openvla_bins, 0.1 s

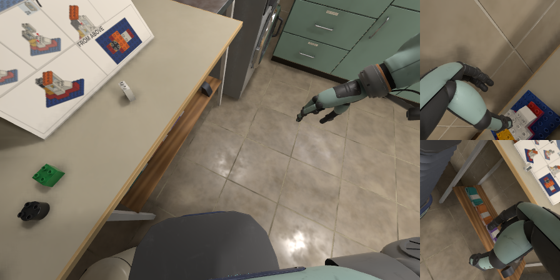R 261 -53 410, -3 45 89, -100 -8 1, 32, tips 12 9 104, 13 69 105, 5 37 62. L -628 -196 275, 7 46 89, 83 47 -30, 57, tips 13 -5 104, 18 -74 105, 3 -74 105. Base. Camera 1230, 3 -44 -90

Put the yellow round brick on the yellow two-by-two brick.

128 128 128 128 128 128 99 128 128 128 128 128 128 128 128 128 136 117 141 131 145 142 180 128 128 128 128 128 128 128 128 128 128 128 128
